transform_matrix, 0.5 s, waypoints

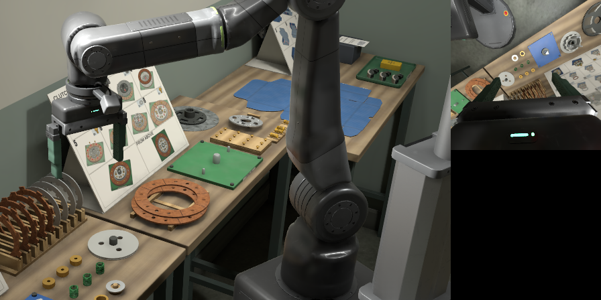R 280 390 315, 0 0 -100, 0 100 0, 110. Base. Camera -739 967 939, 67 -59 -45, -63 -77 7
matrix: -1.000 0.000 -0.001 0.280 0.000 1.000 0.000 0.390 0.001 0.000 -1.000 0.315; gripper: 0.110
base: 0.000 0.000 0.000

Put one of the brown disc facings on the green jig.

matrix: -1.000 0.000 0.000 0.279 0.000 1.000 -0.003 0.392 0.000 -0.003 -1.000 0.315
base: 0.007 -0.038 0.041
